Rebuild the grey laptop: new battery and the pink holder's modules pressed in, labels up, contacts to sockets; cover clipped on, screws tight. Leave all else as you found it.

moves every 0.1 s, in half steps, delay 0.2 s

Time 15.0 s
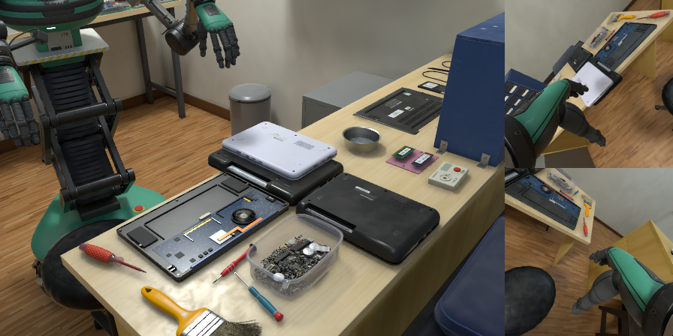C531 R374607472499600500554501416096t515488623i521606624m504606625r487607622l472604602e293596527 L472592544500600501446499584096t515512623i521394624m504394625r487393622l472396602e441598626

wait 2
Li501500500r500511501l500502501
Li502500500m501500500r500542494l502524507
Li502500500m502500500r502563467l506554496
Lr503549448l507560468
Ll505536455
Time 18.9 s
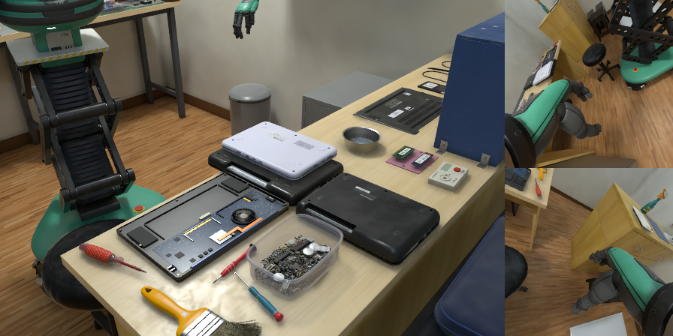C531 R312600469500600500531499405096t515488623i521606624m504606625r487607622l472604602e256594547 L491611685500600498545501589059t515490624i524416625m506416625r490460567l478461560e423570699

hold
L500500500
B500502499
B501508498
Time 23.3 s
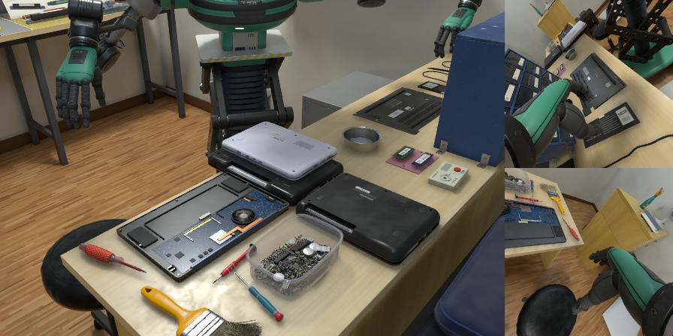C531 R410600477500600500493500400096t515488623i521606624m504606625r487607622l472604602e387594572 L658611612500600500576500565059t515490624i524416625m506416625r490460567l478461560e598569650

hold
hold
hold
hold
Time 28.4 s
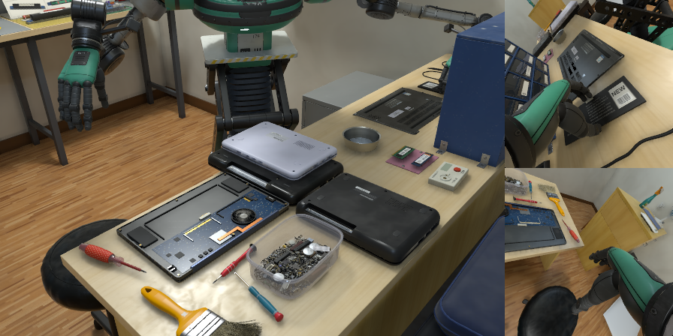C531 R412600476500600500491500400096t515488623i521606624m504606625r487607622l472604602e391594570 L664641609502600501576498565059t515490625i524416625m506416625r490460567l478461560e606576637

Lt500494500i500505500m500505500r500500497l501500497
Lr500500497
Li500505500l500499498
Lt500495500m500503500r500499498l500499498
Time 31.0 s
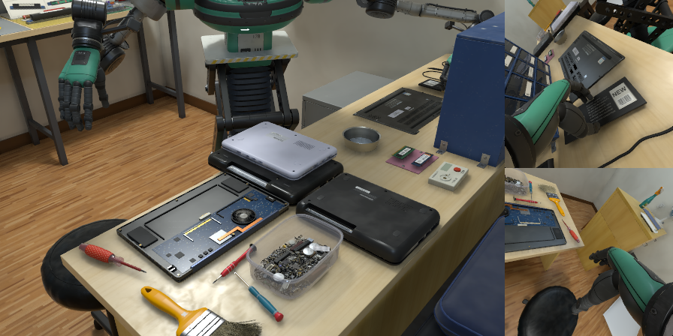C531 R412600476500600500491500400096t515488623i521606624m504606625r487607622l472604602e391594570 L665638609502600502576497564050t514486624i523422625m506419626r490457558l479459553e605575639

L500496500
hold
hold
L478484498501496498500
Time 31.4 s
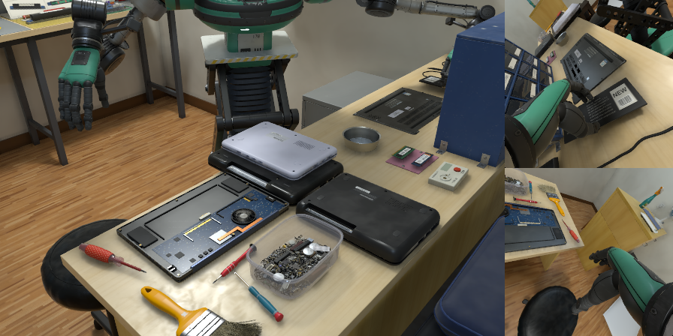C531 R412600476500600500491500400096t515488623i521606624m504606625r487607622l472604602e391594570 L665635609502600502576497564050t514486624i524422626m507419626r490457557l478458552e605575639

L457470493501492498500
L443468482500486500500
L440474467500480500500
L435484447502472501500
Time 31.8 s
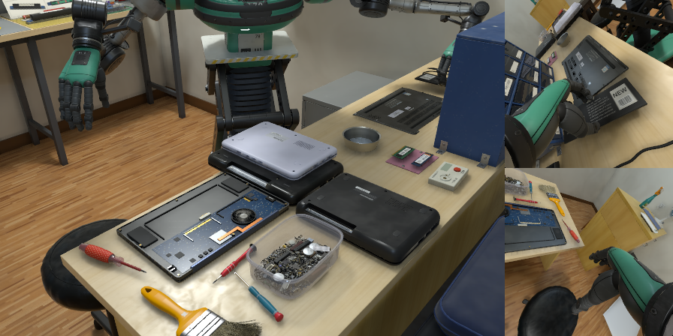C531 R412600476500600500491500400096t515488623i521606624m504606625r487607622l472604602e391594570 L659631608503600502574496567050t514486625i524422626m507419626r490457557l478458552e601576644

L433490433502464501500e440528526
L430494428499460502500
L430494428497460500500
L432492425498462499500
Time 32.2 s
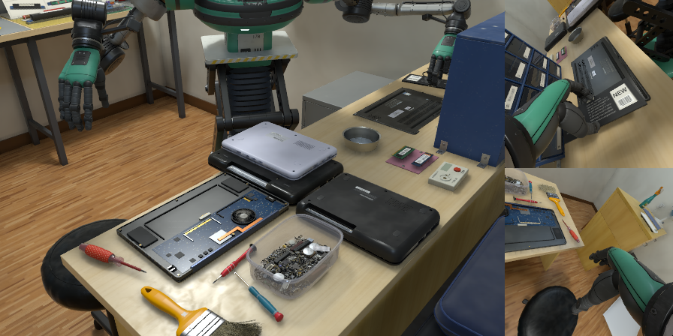C531 R412600476500600500491500400096t515488623i521606624m504606625r487607622l472604602e391594570 L644629596502600504557496582050t514486625i524422626m507419626r490457557l478458552e588582651

L435494424500462500500
L438496421499460502500
L440496418499460502500
L441494417498462499500
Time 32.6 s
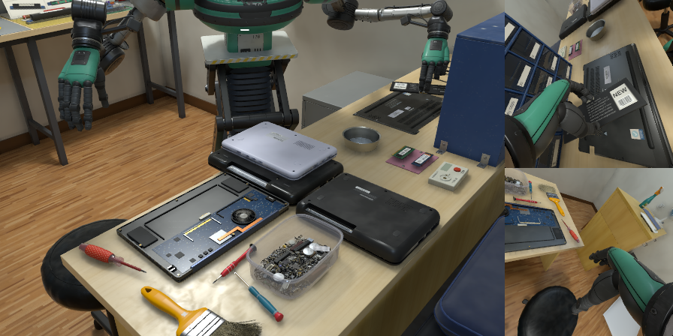C531 R412600476500600500491500400096t515488623i521606624m504606625r487607622l472604602e391594570 L630628581502600504532496595050t514486625i524422626m507419626r490457557l478458552e577587653

L441496417498462499500
L441496417498460499500
L441494417499460502500
L442490412499462502500
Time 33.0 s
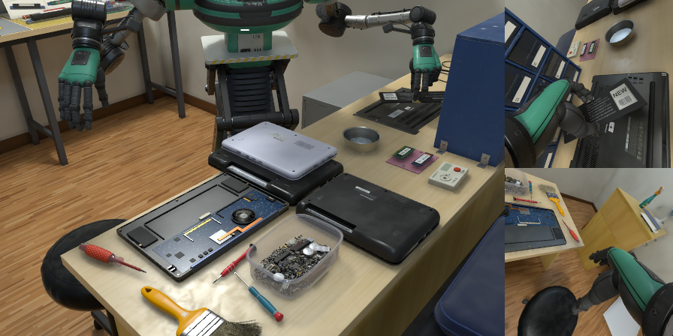C531 R412600476500600500491500400096t515488623i521606624m504606625r487607622l472604602e391594570 L617627563501600504504496600050t514486625i523422626m507419626r490457557l478458552e570592651

L445488409500462500500
L446484405498462499500
L447482403497460500500e515550417
L447480403499460502500e515550399
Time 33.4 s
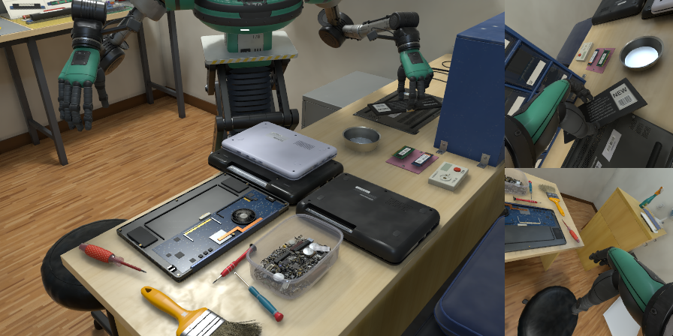C531 R412600476500600500491500400096t515488623i521606624m504606625r487607622l472604602e391594570 L604626545500600504476496597050t514486625i523422626m507419626r490457557l478458552e571599644

L445480402500462500500e515546386
L445480402500462500500
L443480402499464502500
L440484403499468502500
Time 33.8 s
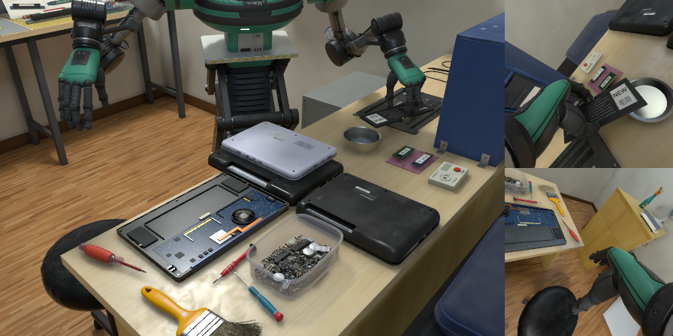C531 R412600476500600500491500400096t515488623i521606624m504606625r487607622l472604602e391594570 L593622525499600504450496587050t514486625i523422626m507419626r490457557l478458552e574609623

L439486404500472500500
L439488404500476500500
L437488403500480500500e477490389
L434490403499480502500e499476393
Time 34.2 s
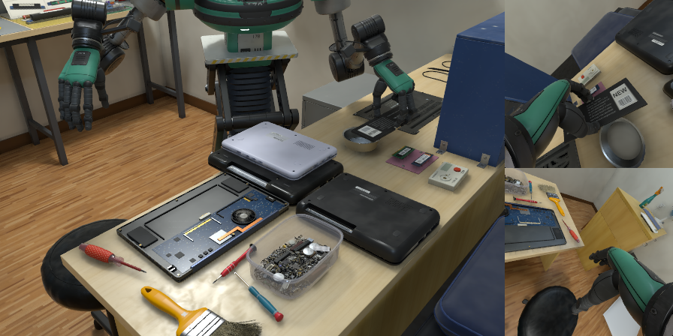C531 R412600476500600500491500400096t515488623i521606624m504606625r487607622l472604602e391594570 L581620505499600504431496572050t514486625i523422626m507419626r490457557l478458552e572614597

L436490404497478500500e499468396
L439492407500478500500
L437492406500478500500
L434492406499480502500
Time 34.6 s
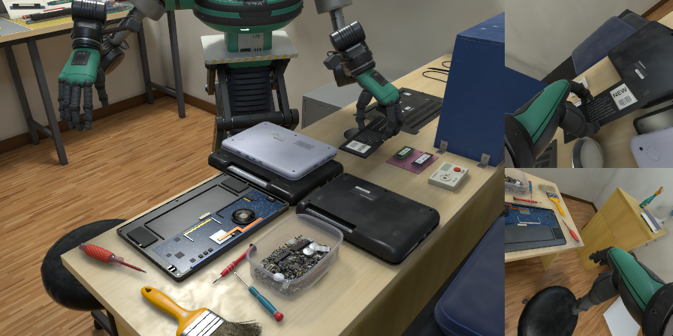C531 R412600476500600500491500400096t515488623i521606624m504606625r487607622l472604602e391594570 L568619485499600503420497560050t514486625i523422626m507419626r490457557l478458552e569610573

L433492408499480502500
L433492408499480502500e458430412
L435492409500480500500e474414412
L448492425500482500500e479414427
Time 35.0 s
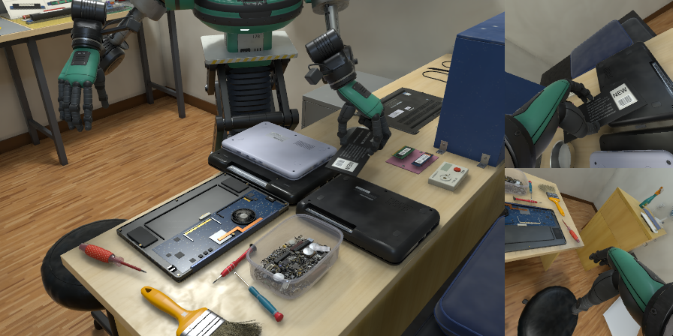C531 R412600476500600500491500400096t515488623i521606624m504606625r487607622l472604602e391594570 L555618465498600503411497546050t514486625i523422626m507419626r490457557l478458552e557600553

L461494443499488502500e479426447
L478496470497494503500e489456473
hold
L500500500499500502500
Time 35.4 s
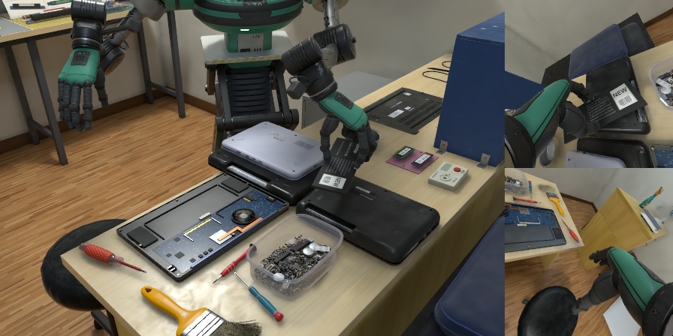C531 R412600475500600500491500400096t515488623i521606624m504606625r487607622l472604602e391594570 L546617450499600503406498535050t514486625i523422626m507419626r490457557l478458552e551583537

hold
hold
B500500499
B500498491
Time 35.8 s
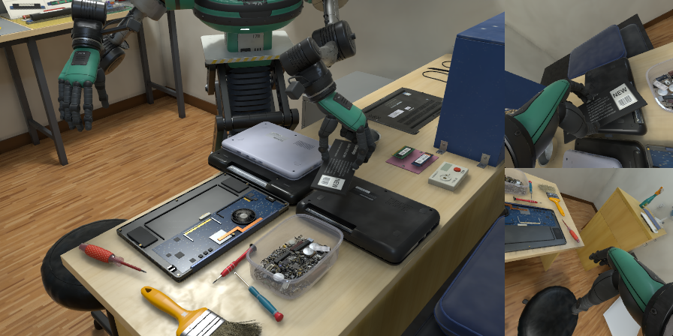C531 R412600476500600500491500400096t515488623i521606624m504606625r487607622l472604602e391594570 L545617449498600502406497534050t514486625i523422626m507419626r490457557l478458552e551581536

B500495477
B499492461
B498489447
B498486436
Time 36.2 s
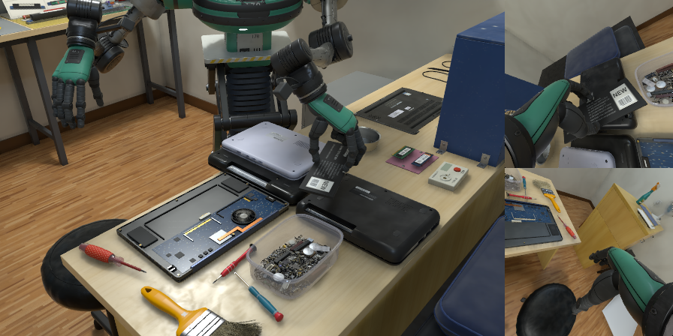C531 R405600479500600500487500401096t515488623i521606624m504606625r487607622l472604602e389594573 L538617447498600502408497539050t514486625i523422626m507419626r490457557l478458552e548581535

L497496503 B498485430
B498485430
B498486433
B498488441
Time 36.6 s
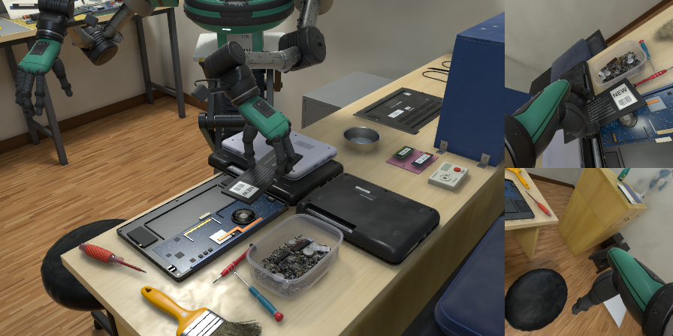C531 R377601499500600500469500405096t515488623i521606624m504606625r487607622l472604602e380594592 L501617442498600503417497555050t514486625i523422626m507419626r490457557l478458552e530581526

B498490453
B499493468
B500497485
hold
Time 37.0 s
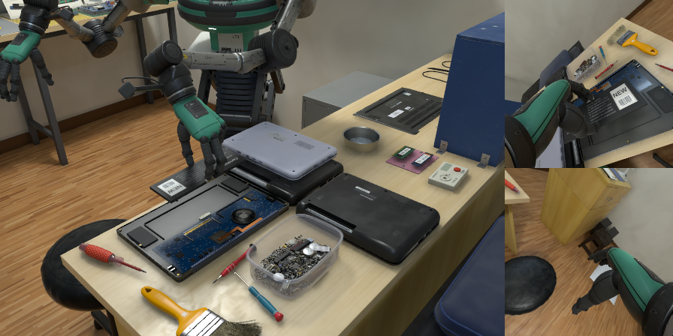C531 R358600519500600500454500411096t515488623i521606624m504606625r487607622l472604602e375594612 L471617443499600503427497568050t514486625i523422626m507419626r490457557l478458552e511581522

hold
hold
hold
hold
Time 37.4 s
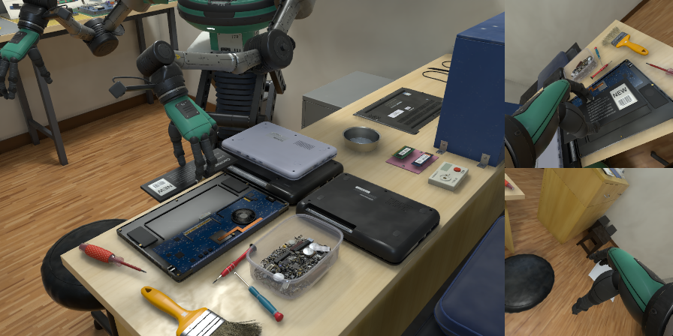C531 R357600520500600500453500412096t515488623i521606624m504606625r487607622l472604602e375594615 L469617443499600503428497569050t514486625i523422626m507419626r490457557l478458552e508581521

hold
hold
L493518502500502500500e500500500
L482540503e499498502
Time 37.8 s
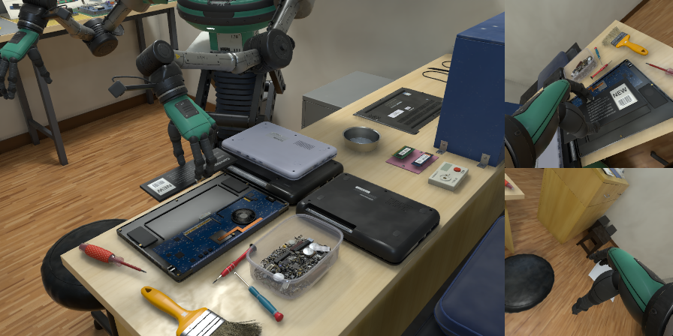C531 R356600520500600500453500412096t515488623i521606624m504606625r487607622l472604602e375594615 L469617443499600503428497569050t514486625i523422626m507419626r490457557l478458552e508581521

L479548504499504502500e500500500
L482542503e501500498
L490524502e501498498
hold
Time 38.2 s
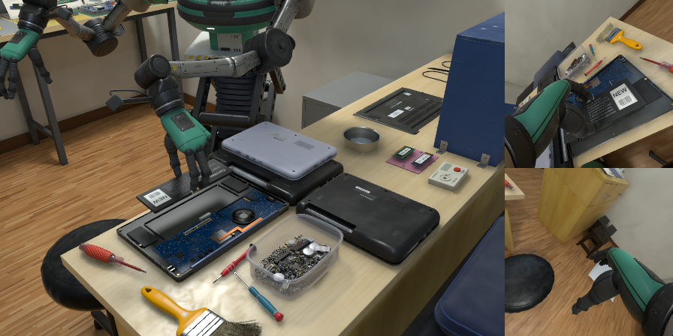C531 R356600520500600500453500412096t515488623i521606624m504606625r487607622l472604602e375594615 L466625444499600503429497570050t514486625i523422626m507419626r490457557l478458552e508581521

hold
hold
hold
hold
L506514499498498499500
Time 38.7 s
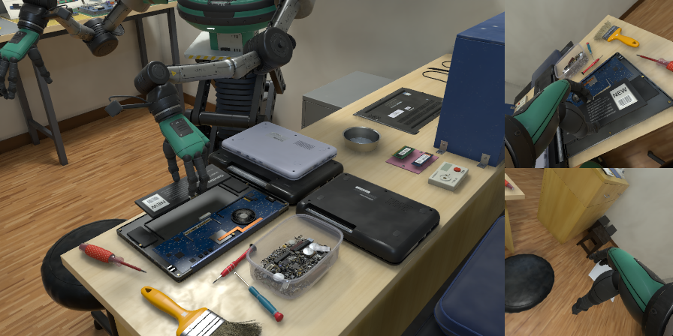C531 R357600520500600500453500412096t515488623i521606624m504606625r487607622l472604602e375594615 L465627444498600503429497570050t514486625i523422626m507419626r490457557l478458552e508580521

L513530500498496499500e511500496
L516538500500494500500e513498493
L515536497500494500500e511496493
L508532499500496500500e504498495
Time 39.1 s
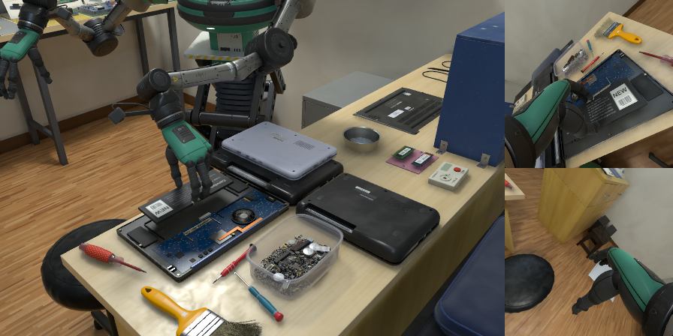C531 R357600520500600500453500412096t515488623i521606624m504606625r487607622l472604602e375594615 L467632444499600502428498569050t514486625i523422626m507419626r490457557l478458552e509581521

L503522500e501498498
L502510501
hold
hold
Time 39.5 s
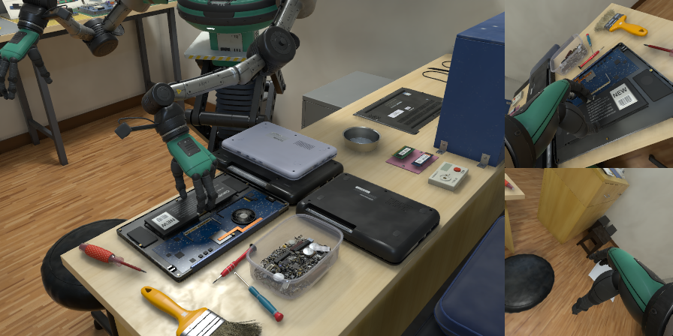C531 R357600520500600500453500412096t515488623i521606624m504606625r487607622l472604602e375594615 L468638444499600502426498567050t514486625i523422626m507419626r490457557l478458552e510580520

hold
hold
hold
L497496500
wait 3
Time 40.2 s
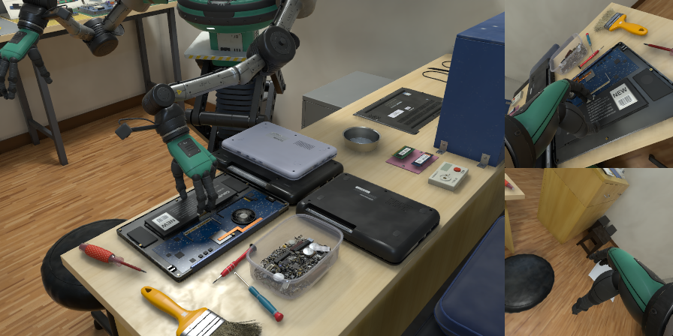C531 R357600520500600500453500412096t515488623i521606624m504606625r487607622l472604602e375594615 L468638444499600502426498567050t514486625i523422626m507419626r490457557l478458552e510580520

L502502501
L503510503500498500500
L503518503
L500518503
L500520503
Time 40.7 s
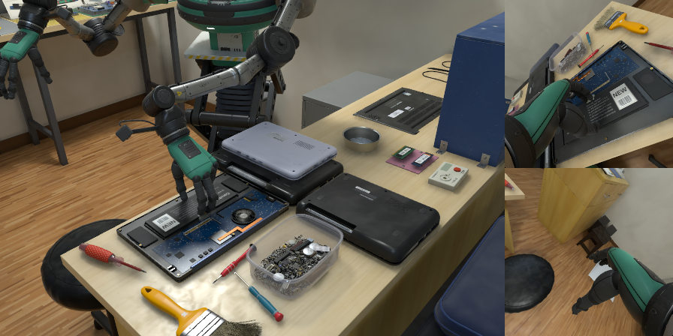C531 R357600520500600500453500412096t515488623i521606624m504606625r487607622l472604602e375594615 L469640444499600502425498567050t514486625i523423626m507420626r490457557l478458552e510580520

L500522503
L502520501
L502518501
hold
hold
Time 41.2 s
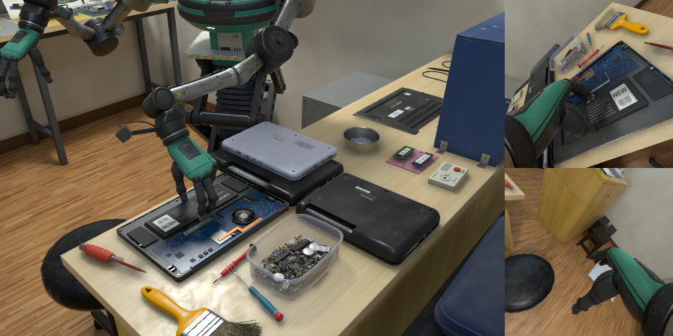C531 R357600521500600500453500412096t515488623i521606624m504606625r487607622l472604602e375594615 L468640444499600500425499567050t514486625i523423626m507420625r490457557l478458552e509580521

hold
L502516501
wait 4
L500514503
L500510503
L502508501e507498495
L502504501e508494493
Le504496495
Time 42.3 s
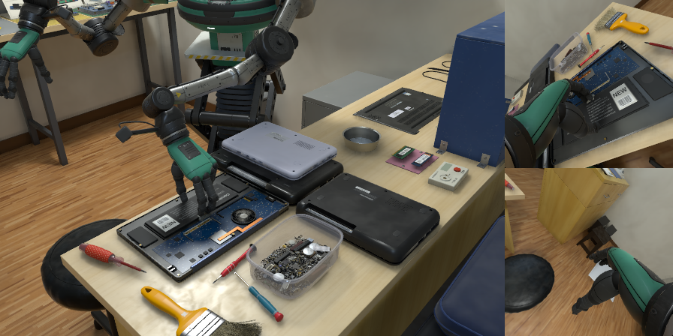C531 R357600521500600500453500412096t515488623i521606624m504606625r487607622l472604602e375594615 L468640444499600501425499567050t514486625i523423626m507420625r490457557l478458552e509580521

hold
hold
L500500500
L500498500
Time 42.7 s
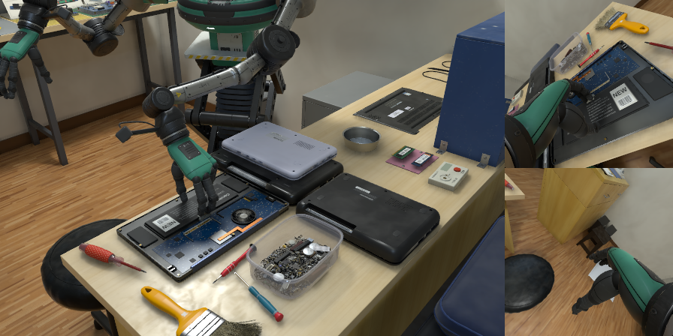C531 R357600521500600500453500412096t515488623i521606624m504606625r487607622l472604602e375594615 L469640444499600501425499567050t514486625i523423626m507420625r490457557l478458552e510580520

L499498502
L496498505t499513503i501498501m500501501r500503509l501503508
Li501496501
L496500505r500501507
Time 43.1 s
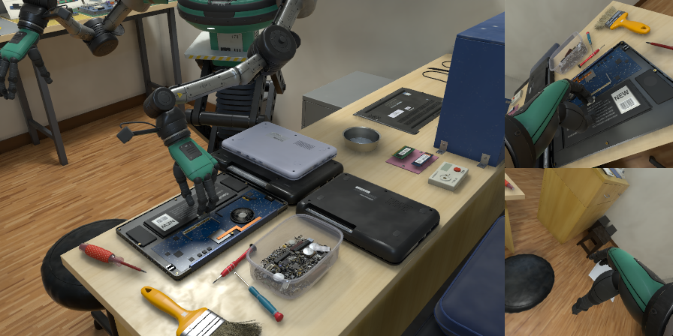C531 R357600520500600500453500412096t515488623i521606624m504606625r487607622l472604602e375594615 L469640443499600502425498566021t517464621i523429625m507426625r490458557l478458552e510579520

Li500499500r500500502
hold
L500500500500500500500m499504499
Lm499505499
